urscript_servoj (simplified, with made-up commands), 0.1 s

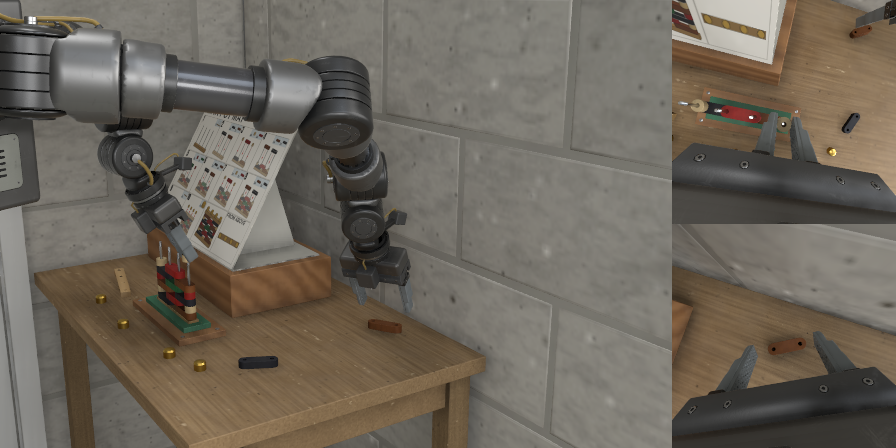R joints 83 44 -122 75 -28 -9 -64, 658 -415 56, 46 5 -88, 11 -99 0, 79. L joints 90 -15 -110 96 -68 -30 -4, 462 -124 151, 43 -20 -88, -42 -91 0, 19. Torso joints 776. Camera -582 -1118 589, 81 53 -26, 54 -84 -1
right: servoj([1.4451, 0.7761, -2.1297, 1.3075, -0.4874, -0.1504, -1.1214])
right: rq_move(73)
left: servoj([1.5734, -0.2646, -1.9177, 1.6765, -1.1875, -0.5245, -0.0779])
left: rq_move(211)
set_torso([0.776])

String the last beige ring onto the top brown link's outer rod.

right: servoj([1.4368, 0.7720, -2.1298, 1.2983, -0.4807, -0.1484, -1.1238])
left: servoj([1.5684, -0.2649, -1.9218, 1.6729, -1.1831, -0.5281, -0.0822])
left: rq_move(234)
